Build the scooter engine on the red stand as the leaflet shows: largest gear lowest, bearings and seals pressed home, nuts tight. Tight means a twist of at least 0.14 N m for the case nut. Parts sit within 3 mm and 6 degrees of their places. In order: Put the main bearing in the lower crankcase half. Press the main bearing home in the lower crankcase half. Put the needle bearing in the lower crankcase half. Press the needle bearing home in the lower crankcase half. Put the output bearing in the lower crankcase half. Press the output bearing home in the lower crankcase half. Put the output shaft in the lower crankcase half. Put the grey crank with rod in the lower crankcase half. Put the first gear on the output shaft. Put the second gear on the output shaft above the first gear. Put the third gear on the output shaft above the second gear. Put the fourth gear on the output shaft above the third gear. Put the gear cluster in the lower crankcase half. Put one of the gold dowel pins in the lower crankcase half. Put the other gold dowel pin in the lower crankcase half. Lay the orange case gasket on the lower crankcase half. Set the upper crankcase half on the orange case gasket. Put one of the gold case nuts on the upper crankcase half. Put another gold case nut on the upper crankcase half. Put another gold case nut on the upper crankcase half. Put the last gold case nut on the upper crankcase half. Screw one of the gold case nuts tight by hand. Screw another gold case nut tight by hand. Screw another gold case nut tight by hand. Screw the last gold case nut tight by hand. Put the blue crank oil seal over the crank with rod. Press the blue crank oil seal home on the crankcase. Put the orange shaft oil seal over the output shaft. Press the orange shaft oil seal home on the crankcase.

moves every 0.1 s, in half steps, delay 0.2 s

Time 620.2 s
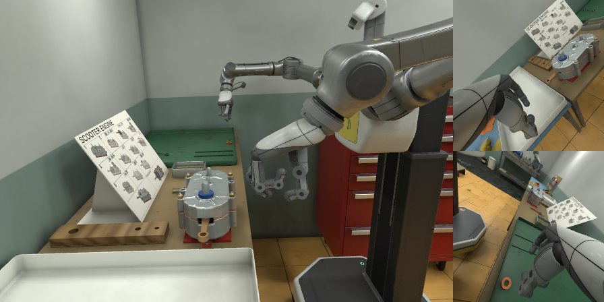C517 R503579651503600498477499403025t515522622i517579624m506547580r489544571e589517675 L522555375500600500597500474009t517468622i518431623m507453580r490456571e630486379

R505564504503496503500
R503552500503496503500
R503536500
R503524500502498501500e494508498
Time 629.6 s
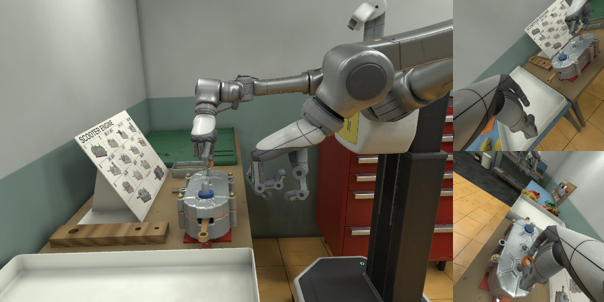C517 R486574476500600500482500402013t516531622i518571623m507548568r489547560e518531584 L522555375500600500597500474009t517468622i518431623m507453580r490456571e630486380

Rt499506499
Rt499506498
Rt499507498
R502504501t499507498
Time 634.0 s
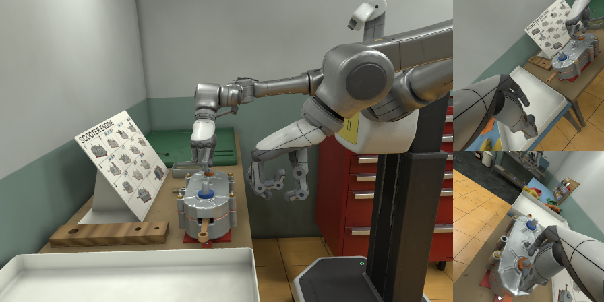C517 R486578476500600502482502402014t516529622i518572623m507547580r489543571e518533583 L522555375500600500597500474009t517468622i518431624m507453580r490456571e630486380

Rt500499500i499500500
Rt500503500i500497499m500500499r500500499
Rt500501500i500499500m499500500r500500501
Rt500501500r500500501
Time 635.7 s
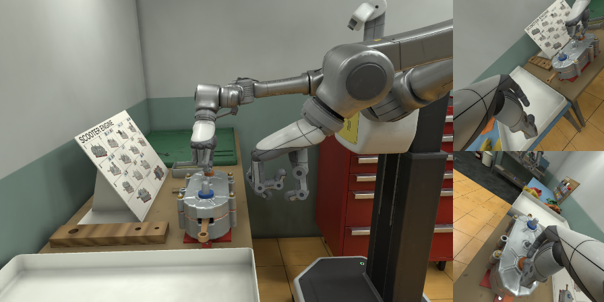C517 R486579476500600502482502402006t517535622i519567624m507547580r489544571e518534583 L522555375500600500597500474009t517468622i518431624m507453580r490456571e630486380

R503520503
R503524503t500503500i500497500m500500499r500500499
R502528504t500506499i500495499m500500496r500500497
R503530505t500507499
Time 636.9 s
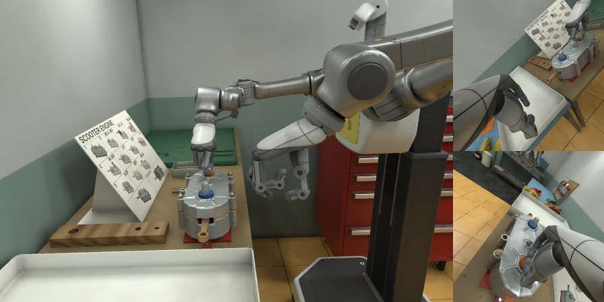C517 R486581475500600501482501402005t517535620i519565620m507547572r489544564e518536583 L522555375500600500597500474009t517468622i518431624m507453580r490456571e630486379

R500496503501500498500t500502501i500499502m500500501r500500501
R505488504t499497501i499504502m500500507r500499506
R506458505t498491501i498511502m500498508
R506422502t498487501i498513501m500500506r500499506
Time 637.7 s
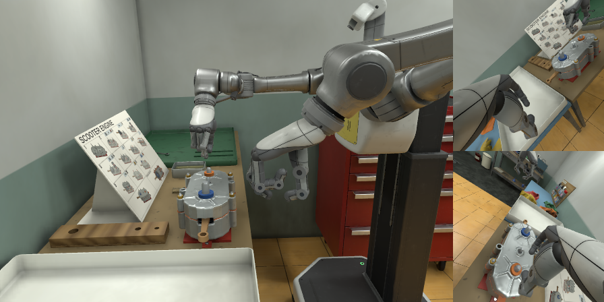C517 R486564476500600501482501402026t515521622i517580623m507547579r489544571e517528583 L522555374500600500597500474009t517468622i518431624m507453580r490456571e631486380

R532452594e509474584
R536472605t500499501e515488598
R536490608t499498501
R536498605
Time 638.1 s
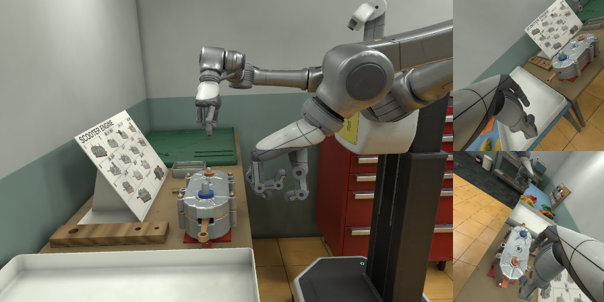C517 R492550494499600501481501402037t513515627i516589629m507547580r489544571e519519600 L522555375500600500597500474009t517468622i518431624m507453580r490456571e631486380

R532500594t500499500
R528500583
R525500569
R520500557
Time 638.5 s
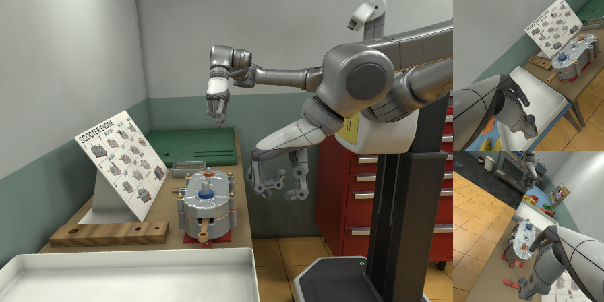C517 R498549513500600501481501402039t513513628i516589629m507547580r489544571e525520619 L522555375500600500597500474009t517468622i518431624m507453580r490456571e630486380

R514502542
R512500529
R507500517
hold
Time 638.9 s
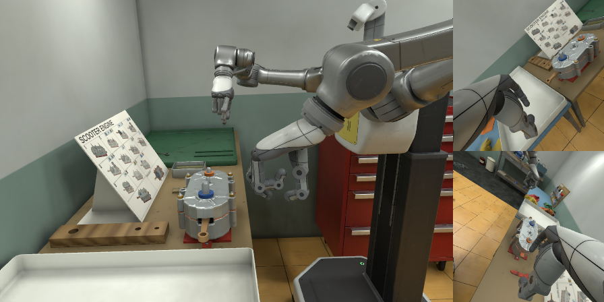C517 R501549522500600501481501402039t513513628i516589629m507547580r489544571e529520628 L522555375500600500597500474009t517468622i518431624m507453580r490456571e630486380

hold
hold
hold
hold
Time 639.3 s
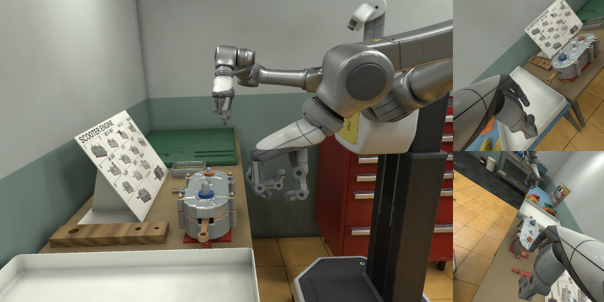C517 R501550523500600502482502402039t513513628i516589629m507547580r489544571e530520628 L522555374500600500597500474009t517468622i518431624m507453580r490456571e630486380

hold
hold
hold
hold
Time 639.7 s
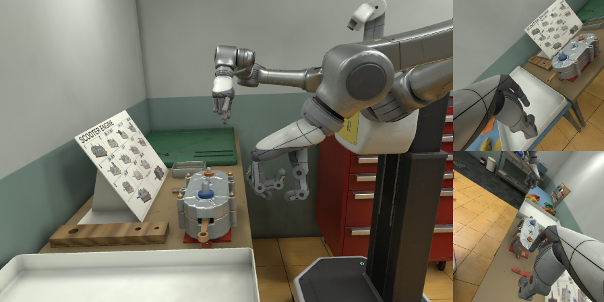C517 R501550523501600502482502402039t513513628i516589629m507547580r489544571e529520628 L522555375500600500597500474009t517468622i518431624m507453580r490456571e630486380

hold
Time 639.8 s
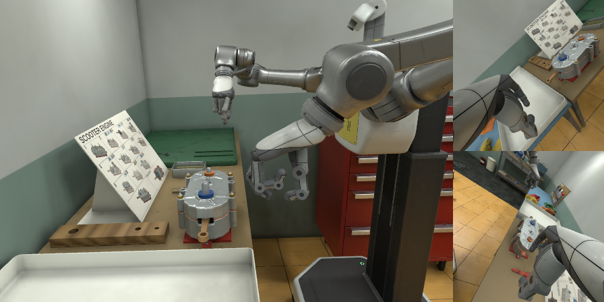C517 R501550523501600502482502402039t513513628i516589629m507547580r489544571e529520628 L522555375500600500597500474009t517468622i518431624m507453580r490456571e630486380

hold
hold
hold
R503498503
done
